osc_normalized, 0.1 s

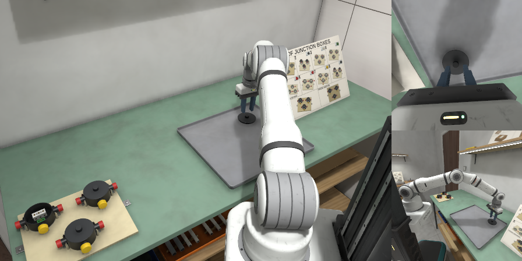R 106 -724 61, 0 0 -100, 87 50 0, 30. Base. Camera 189 457 824, 9 -79 -60, -99 -12 0

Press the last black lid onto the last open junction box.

[0.000, 0.000, 0.000, 0.000, 0.000, 0.000, 0.45, 0.000, 0.000, 0.000]
